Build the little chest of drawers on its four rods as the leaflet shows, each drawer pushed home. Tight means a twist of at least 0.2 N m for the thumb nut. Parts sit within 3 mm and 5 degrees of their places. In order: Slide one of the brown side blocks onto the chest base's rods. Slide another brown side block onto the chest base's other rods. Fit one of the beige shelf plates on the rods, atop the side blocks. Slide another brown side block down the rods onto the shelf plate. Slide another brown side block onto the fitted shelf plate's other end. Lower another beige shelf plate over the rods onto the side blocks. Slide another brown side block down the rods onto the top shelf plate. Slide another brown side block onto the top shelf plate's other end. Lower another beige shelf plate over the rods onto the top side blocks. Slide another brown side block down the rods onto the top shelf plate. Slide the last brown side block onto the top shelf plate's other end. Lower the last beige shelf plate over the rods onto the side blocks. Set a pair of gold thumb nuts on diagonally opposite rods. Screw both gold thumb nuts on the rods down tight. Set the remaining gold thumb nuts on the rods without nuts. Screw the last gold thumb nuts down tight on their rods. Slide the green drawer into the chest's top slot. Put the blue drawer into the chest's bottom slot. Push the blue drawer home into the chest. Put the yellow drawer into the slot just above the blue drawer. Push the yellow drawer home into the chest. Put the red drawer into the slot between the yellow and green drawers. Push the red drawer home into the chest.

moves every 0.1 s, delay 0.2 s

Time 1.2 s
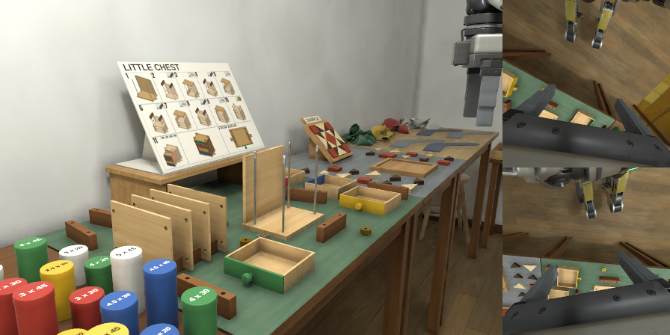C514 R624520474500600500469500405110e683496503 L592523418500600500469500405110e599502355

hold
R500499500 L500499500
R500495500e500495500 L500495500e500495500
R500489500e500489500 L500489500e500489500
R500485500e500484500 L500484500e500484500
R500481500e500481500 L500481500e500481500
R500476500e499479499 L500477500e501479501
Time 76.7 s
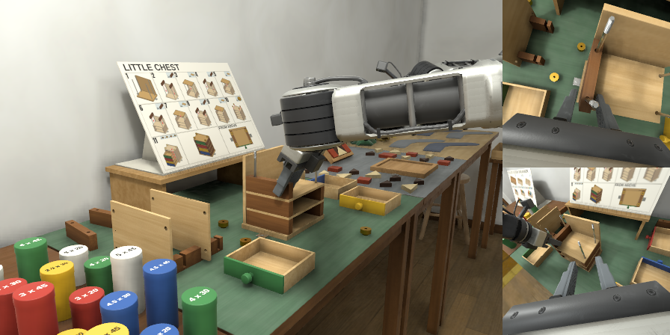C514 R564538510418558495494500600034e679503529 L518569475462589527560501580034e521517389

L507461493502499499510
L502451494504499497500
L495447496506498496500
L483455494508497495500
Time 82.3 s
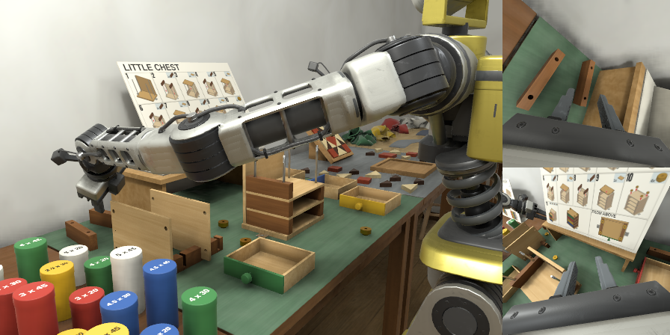C514 R525538539418558495493500600034e640503558 L416576479480573566537443574044e483529398

hold
L501506503500501500500
L503512507500502500500
L507520512
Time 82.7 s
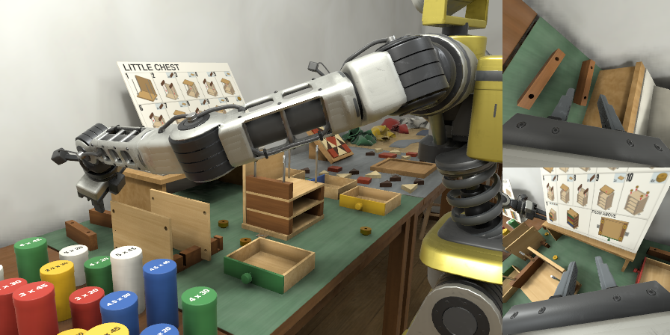C514 R525538539418558495493500600034e640503558 L416576479480573566537444574044e483530398

L509525515
L508524514
L506519511
L504514507
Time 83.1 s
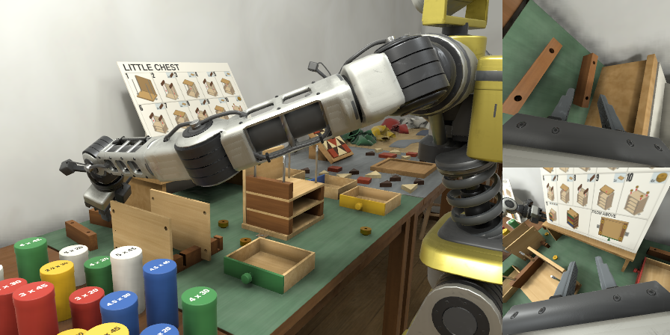C514 R525538539418558495493500600034e640503558 L419586484482573566538443573044e485534405

L502507505
L501502502
hold
hold
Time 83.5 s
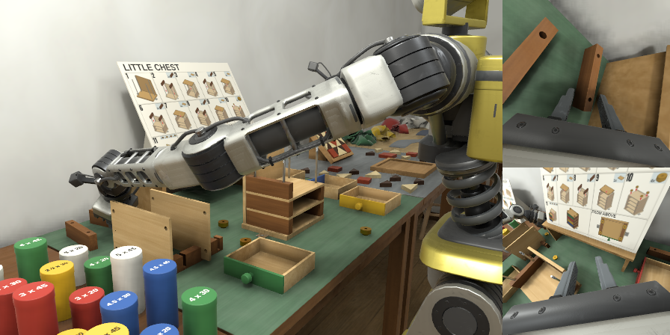C514 R525538539418558495493500600034e640503558 L421591488481573566538443573044e486535408

L500500500500500500460
L500500500500500500460
L500500500500500500468
hold
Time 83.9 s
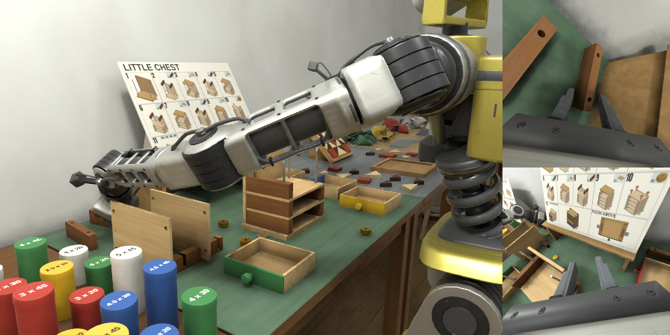C514 R525538539418558495493500600034e640503558 L421590488481573566538443573021e486535407

hold
L500498500
L500495500
L500493501
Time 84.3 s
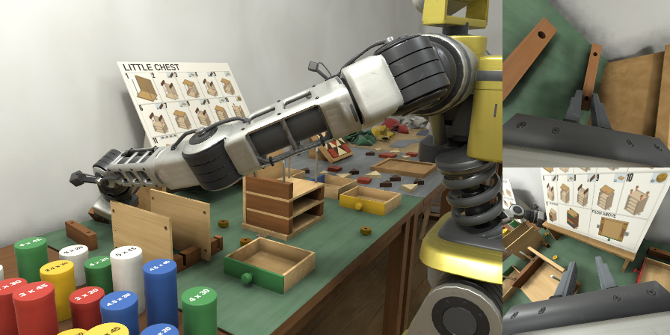C514 R525538539418558495493500600034e640503558 L421590487481573566538444573017e486535407

L500494500
L500496500
hold
hold
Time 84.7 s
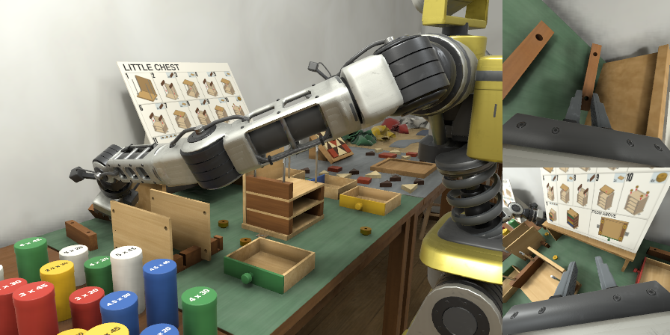C514 R525538539418558495493500600034e640503558 L421588487481573566538444573017e486534406

hold
L500495499
L501488498
L503477492499501501500
L507468484e491485468
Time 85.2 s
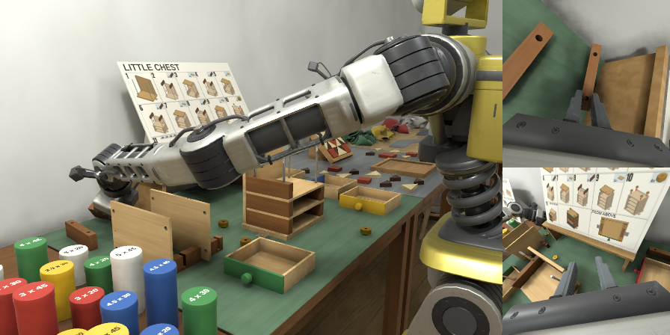C514 R525538539418558495493500600034e640503558 L421586487481573566538444573017e485533404

L511461475498501501500
L516458469497501502500
L519457467496502502500
L522457468496502502500
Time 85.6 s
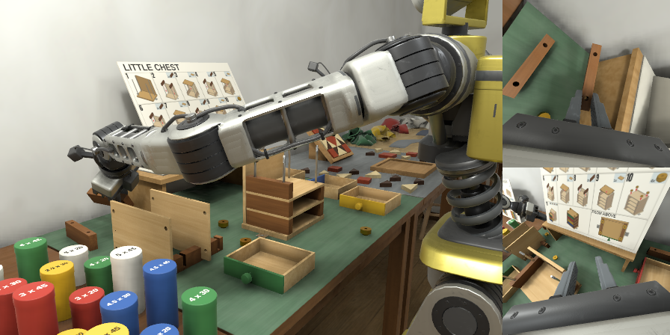C514 R525538539418558495493500600034e640503558 L425571479480574564540447574017e483526387

L527460470496502502500
L532464471495502503500
L538472472493503504500
L543480472492503505500
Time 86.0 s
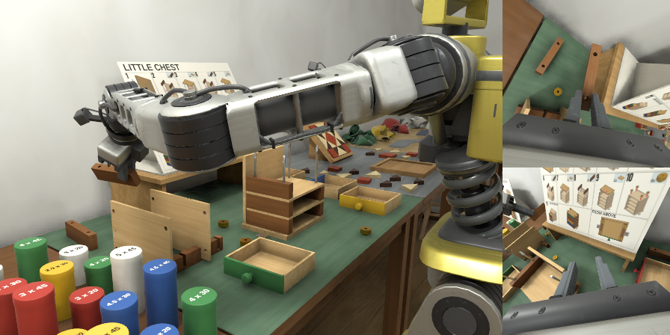C514 R525538539418558495493500600034e640503558 L436554465479577560544453577017e486518369

L548484475491503505500
L551486481491503505500
L553487492491503505500
L554488502491503505500e494494509
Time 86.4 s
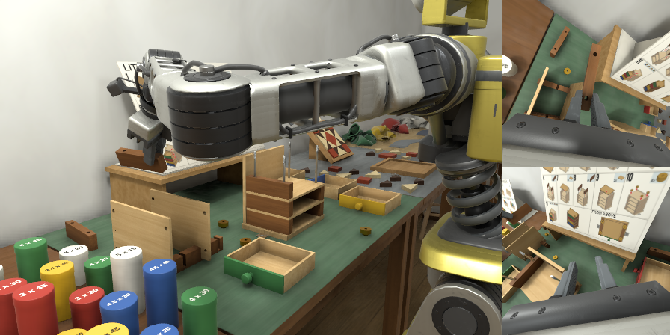C514 R525538539418558495493500600034e640503558 L456545454474583550550467580017e491512358

L553489513492503505500e486496526
L552491521493503504500
L551493527494502503500
L549493530495502503500
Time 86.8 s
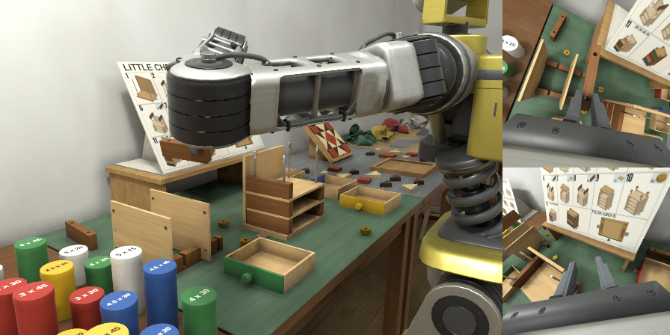C514 R525538539418558495493500600034e640502558 L482540458469586540556482581017e485511368

L548493532496502503500
L547494534497501502500e494483571
Re500504500 L546494535497501502500e502465568
L545495536497502502500e511459565
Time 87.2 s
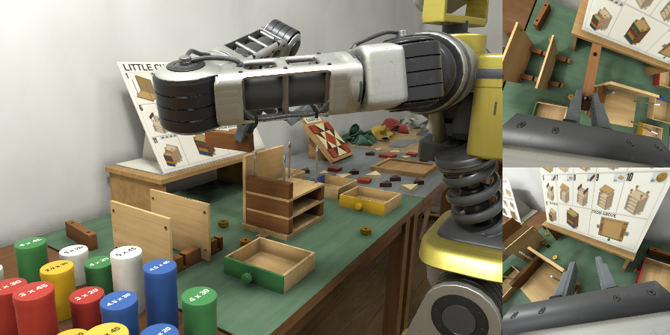C514 R525538539418558495493500600034e640503558 L500537470467587535558489581017e479508398

L545497536497501502500e519465564
L544499536497501501500e526470560
L544500538498501501500e531476556
L542501538498501501500e534487552
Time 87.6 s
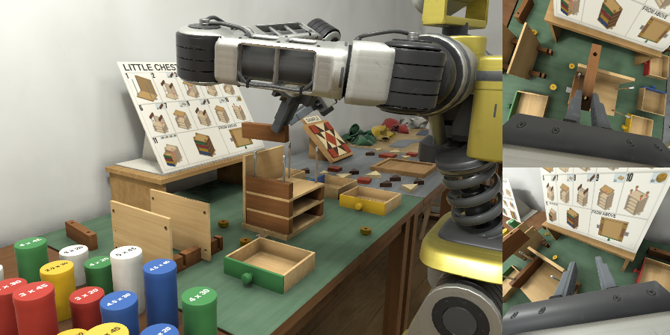C514 R525538539418558495493500600034e640503558 L520536487464588531559496581017e486492426

L537504533498501501500e532495543
L529506526499502501500
L518507516
L508507507
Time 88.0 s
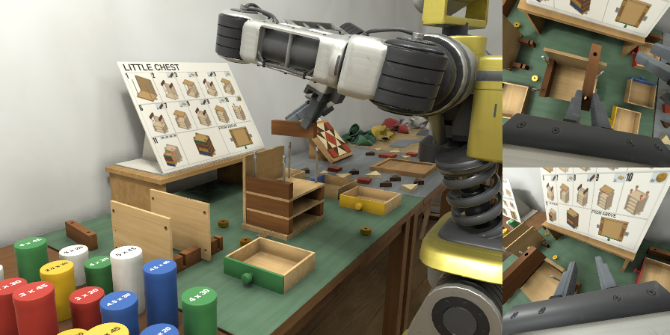C514 R525538539418558495493500600034e640503558 L538537503463588528560500580017e500488446

hold
L500501500500500500500
hold
hold
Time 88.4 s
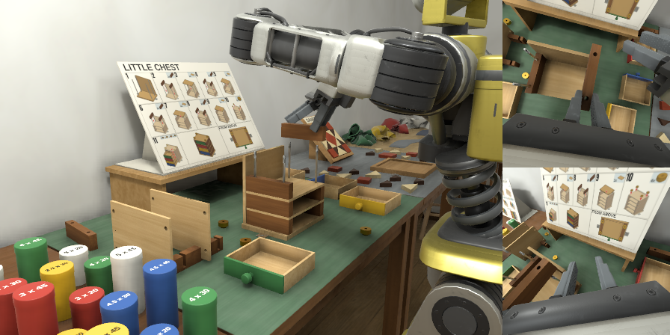C514 R525538539418558495493500600034e640503558 L540539505463588528560500580017e501489448

L500501500
L501503500
L502504499500499501500
L501504499
L500504500
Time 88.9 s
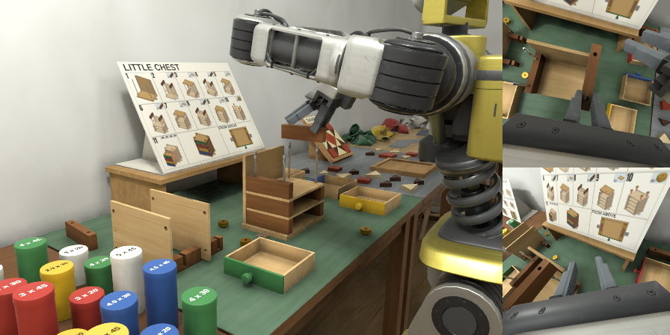C514 R525538539418558495493500600034e640503558 L540540505462588528560500580017e502489449

L500505500
L500508500
L500513500
L500522500
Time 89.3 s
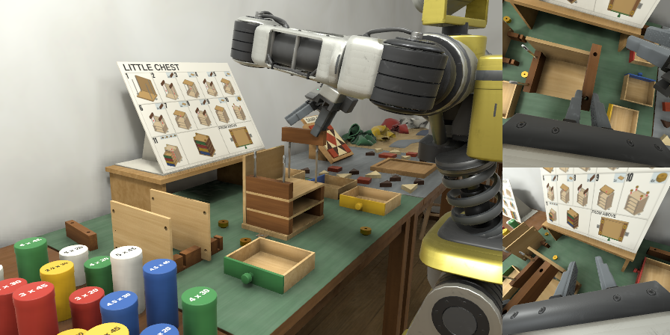C514 R525538539418558495493500600034e640503558 L540543505462588528560501580017e502491449

L500530500
L500534500
L501535500
L500530500
